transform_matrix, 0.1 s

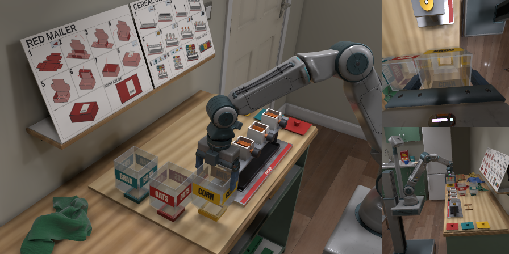R 496 283 201, 0 0 -100, -100 -2 0, 100. Base. Camera 52 1110 967, 46 -71 -54, -82 -56 4
matrix: 0.018 -1.000 -0.004 0.496 -1.000 -0.018 0.004 0.283 -0.004 0.004 -1.000 0.201; gripper: 0.100
base: 0.000 0.000 0.000

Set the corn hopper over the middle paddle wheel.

matrix: 0.019 -1.000 -0.005 0.498 -1.000 -0.019 0.002 0.252 -0.002 0.005 -1.000 0.253; gripper: 0.094
base: 0.000 0.000 -0.001
